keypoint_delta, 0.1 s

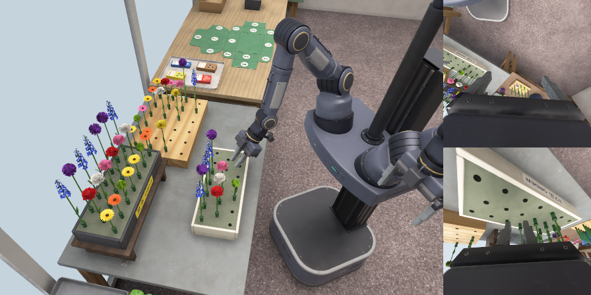R 65 1036 835, -49 83 -26, 45 -1 -89, 26. L 437 679 430, -17 98 -7, 37 0 -93, 110. Base. Camera 1914, 1 75 66, 100 -1 0

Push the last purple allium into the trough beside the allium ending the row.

R473493550515509507514509507 L500500501500499500500499500 B500500500
